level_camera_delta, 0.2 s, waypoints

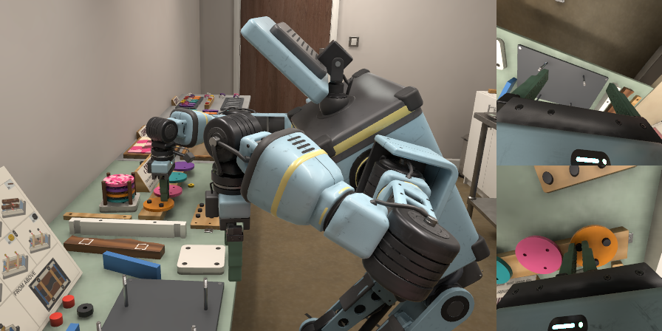R -245 553 1346, 0 100 0, -5 0 -100, 12. L -21 402 719, 0 100 0, 10 0 -100, 110. Base. Camera 604, 0 32 95, 100 -2 0

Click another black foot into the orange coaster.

R500499500500500500513 L500500500 B500500500
